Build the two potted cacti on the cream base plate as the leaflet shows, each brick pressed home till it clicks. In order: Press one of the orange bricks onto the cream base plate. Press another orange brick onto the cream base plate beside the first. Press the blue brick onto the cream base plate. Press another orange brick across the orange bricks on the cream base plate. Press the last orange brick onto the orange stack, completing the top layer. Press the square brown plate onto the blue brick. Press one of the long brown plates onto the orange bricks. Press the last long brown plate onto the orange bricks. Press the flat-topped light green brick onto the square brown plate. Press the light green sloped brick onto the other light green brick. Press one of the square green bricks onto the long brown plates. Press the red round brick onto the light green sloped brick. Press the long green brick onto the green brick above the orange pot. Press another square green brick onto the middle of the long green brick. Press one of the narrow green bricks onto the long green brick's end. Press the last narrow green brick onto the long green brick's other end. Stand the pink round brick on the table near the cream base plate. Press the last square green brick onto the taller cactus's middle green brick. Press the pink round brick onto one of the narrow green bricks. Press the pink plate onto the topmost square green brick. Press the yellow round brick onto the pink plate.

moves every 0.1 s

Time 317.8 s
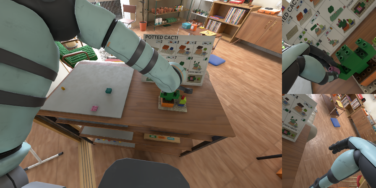C551 R603530314496600493552508585081t513490603i518589604m503590605e627516239 L527592332498600505487505401008t512471604i521451605m506450605e462508302 E507543

L499499499
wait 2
Lt500495499i499502499m499503499
Lt501500500i500501500m500501500
Lt500501500i500499500m500499500
L499497499t500502500i500498500m501498500
L499490499499500500500t500502500i500497500m500497500
L499483499497500499500t500503500i500497500m500497500
L499481499497500499500t500507500i500492500m500492500
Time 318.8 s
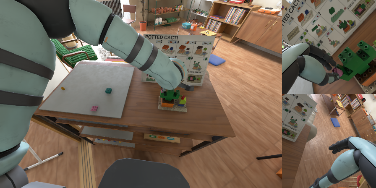C551 R603530314496600493552509585081t513490603i518589604m503590605e626516239 L527588332499600503487503401015t512475605i521448605m506447606e460506301 E507543

L498482500497500499500m500494500
L498488500
hold
hold
Lt501500500
hold
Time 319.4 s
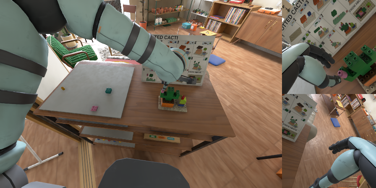C551 R603530314496600493552509585081t513490603i518589604m503590605e626516239 L527584332500600500487500401027t512481605i521441605m506441606e458504301 E507543

Lt500503500i499495501m499503498
Lt500512502i497486502m498514488
Lt500522500i496477500m499521474
Lt500526499i496476498m500519466
Lt500520497i495483497m501509472
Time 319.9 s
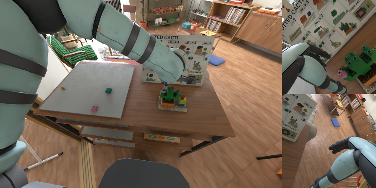C551 R603530314496600493552508585081t513490603i518589604m503590605e626516239 L527584332500600500487500401052t512504605i516416606m505463576e458504301 E507543

hold
Lm500501493
Lm500500495
L499497499t500497501i499503501
L499489499t500492501i499508500
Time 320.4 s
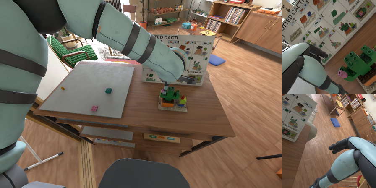C551 R603530314496600493552509585081t513490603i518589604m503590605e626516239 L527583332500600500487500401058t512509604i513414605m505463563e458504300 E507543

L497481499t500489497i499512494
L485481498t500488493i500512490
L472487496t500489488i500510487
L459499495499499500500t501490488i501507491e470493498
L450511495t500496493i500503495
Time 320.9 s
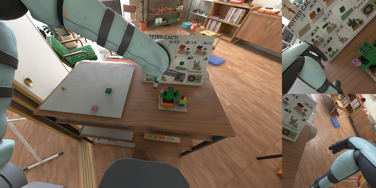C551 R603530314496600493552509585081t513490603i518589604m503590605e626516239 L513578331500600500487500401031t513491593i513432592m505463562e447498298 E507543

L447516495t500496496i500502498
L447518495t500498499
L447518494499499501500t500496499i500504499m500500498
L447518494t500499500i500500501m501500500
L446518494i500500501m500500501
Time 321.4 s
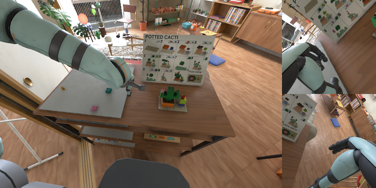C551 R603530314496600493552509585081t513490603i518589604m503590605e627516239 L484589328500600499488499401027t513488591i513434591m505463562e422502298 E507543

L446518494499499500500m500500501
L447517494
L447517494e455516479
L447518494499500501500e452522474
L448518494499499501500e453527470
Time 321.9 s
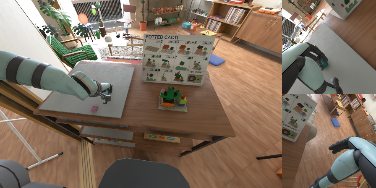C551 R603530314496600493552509585081t513490603i518589604m503590605e627516239 L455599326500600498489498401027t513488591i513433592m505463562e394513287 E507543

L449517495e457527465
L451516495499499500500e465524463
L458516495
L467518496
L479518497
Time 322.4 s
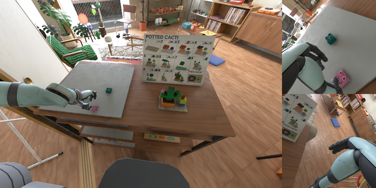C551 R603529314496600493552508585081t513490603i518589604m503590605e627516239 L433609324500600497490497401027t513488591i513433592m505463562e377524269 E507543

L488516498e497509499
L495509499e498507501
hold
L500499499
hold
L500500499
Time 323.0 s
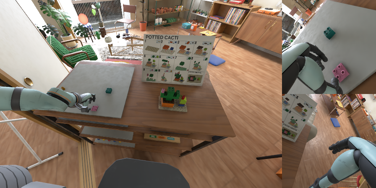C551 R603530314496600493552508585081t513490603i518589604m503590605e627516239 L430613323500600497490497401027t513488591i513433592m505463562e376527268 E507543

L501508500
L502516500
L501516499
L500513499
L500509499
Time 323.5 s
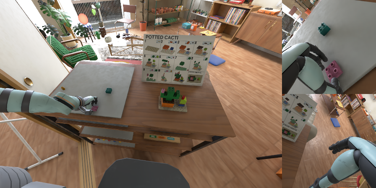C551 R603530314496600493552508585081t513490603i518589604m503590605e627516239 L431621323500600497490497401027t513488591i513433592m505463562e377530273 E507543

L500506498
hold
L500501499
L500501499
hold
Lt500497500i500502501
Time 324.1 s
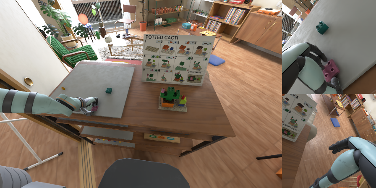C551 R603530314496600493552508585081t513490603i518589604m503590605e627516239 L431622324500600497490497401027t513488591i513433591m505463562e378531274 E507543

Lt501495500i501505501
Lt501495500
hold
Li500505501
hold
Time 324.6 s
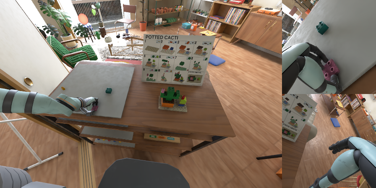C551 R603530314496600493552508585081t513490603i518589604m503590605e627516239 L431622324500600497490497401020t514483591i514438591m505463562e377531274 E507543

Lt499504500i500505501
Li500505501
hold
Li501505501
Li500505501
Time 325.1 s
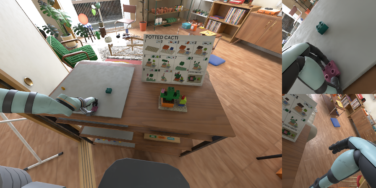C551 R603530314496600493552508585081t513490603i518589604m503590605e627516239 L431623324500600497490497401021t513487591i514444591m505463562e377531274 E507543

hold
Lt501497499i500501499
Lt501494499i501502499m500500497
L499500498i501503498
L499496499t500495499
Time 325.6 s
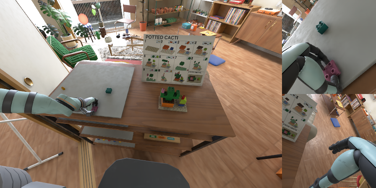C551 R603530314496600493552508585081t513490603i518589604m503590605e627516239 L431622324500600497490497401018t514484591i515444591m505463560e377531274 E507543

L500492499m500500497
L500486499
L500481499i500506498m500500497
L502475499
L506470499499500500500m500500497
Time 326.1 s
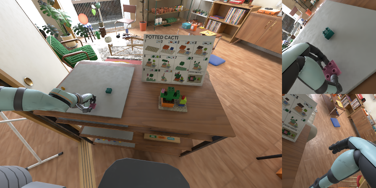C551 R603530314496600493552508585081t513490603i518589604m503590605e627516239 L432613323500600497490497401017t514483591i514444592m505463556e376528269 E507543

L515466501499500499500
L526466502499500499500e508487509
L537472503499500499500i501506498m500499498e518484525
L545479504499501499500e526483535
L549484504498501499500
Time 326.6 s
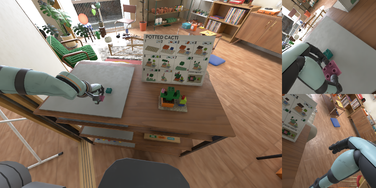C551 R603530314496600493552508585081t513490603i518589604m503590605e627516239 L450598325502600495489495401018t514483591i514444592m505462553e383520277 E507543

L551487504
L551487504499500498500
L550488503
L550488503500501498500
L550488504499501498500
